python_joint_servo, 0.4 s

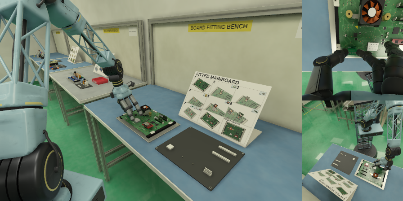R joints -28 29 -24 112 4 35 126, 690 57 68, 13 -14 -98, -54 -84 4, 20, tips 0 -24 175, 30 97 176, 0 20 177, -30 100 175. Torso joints 446. Base. Camera -105 -378 527, 86 30 -41, 31 -95 -5
arm.servo_j([-0.497, 0.500, -0.421, 1.951, 0.077, 0.614, 2.207])
arm.gripper.move(0.020)
arm.move_thumb(0.000, -0.024, 0.175)
arm.move_index(0.030, 0.097, 0.176)
arm.move_middle(0.000, 0.020, 0.177)
arm.move_ring(-0.030, 0.100, 0.175)
torso.move(0.446)
base.move(0.000, 0.000, 0.000)

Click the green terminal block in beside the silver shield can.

arm.servo_j([-0.507, 0.512, -0.428, 1.953, 0.075, 0.606, 2.223])
arm.gripper.move(0.006)
arm.move_thumb(0.000, -0.003, 0.167)
arm.move_middle(0.000, -0.009, 0.164)
